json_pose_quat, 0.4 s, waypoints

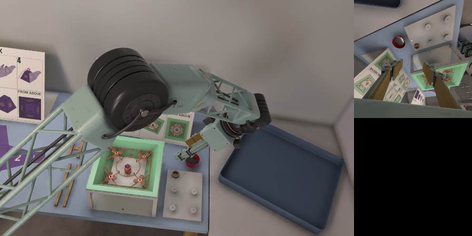R 640 -576 158, 16 50 -85, -89 45 9, 76. Camera -108 -509 1126, 68 -2 -73, 9 -99 10
{"arm": {"position": [0.640, -0.576, 0.158], "rotation": [0.206, -0.495, 0.825, 0.178], "gripper": 0.076}}

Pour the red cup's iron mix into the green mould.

{"arm": {"position": [0.673, -0.613, 0.108], "rotation": [0.299, -0.517, 0.772, 0.218]}}
